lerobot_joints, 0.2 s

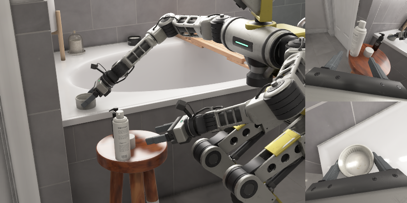R joints 83 74 -117 80 -152 21 -97, 534 -562 525, 72 -28 -64, -36 -93 0, 89. L joints 85 46 -122 121 -27 -36 110, 463 45 598, 68 -65 -35, -69 -73 0, 78. Torso joints 88. Camera 960 1260 1227, -35 -86 -36, -92 39 -4
{"right_j1.pos": 82.5, "right_j2.pos": 74.3, "right_j3.pos": -117.3, "right_j4.pos": 79.8, "right_j5.pos": -152.3, "right_j6.pos": 21.1, "right_j7.pos": -97.2, "right_grip.pos": 81, "left_j1.pos": 85.2, "left_j2.pos": 46.0, "left_j3.pos": -122.2, "left_j4.pos": 120.8, "left_j5.pos": -27.3, "left_j6.pos": -35.6, "left_j7.pos": 110.2, "left_grip.pos": 71, "t1.pos": 88.2}

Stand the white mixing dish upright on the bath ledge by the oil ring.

{"right_j1.pos": 83.4, "right_j2.pos": 76.0, "right_j3.pos": -117.2, "right_j4.pos": 82.3, "right_j5.pos": -152.3, "right_j6.pos": 22.3, "right_j7.pos": -97.9, "right_grip.pos": 96, "left_j1.pos": 85.3, "left_j2.pos": 46.0, "left_j3.pos": -122.2, "left_j4.pos": 120.9, "left_j5.pos": -27.3, "left_j6.pos": -35.6, "left_j7.pos": 110.2, "left_grip.pos": 71, "t1.pos": 88.1}
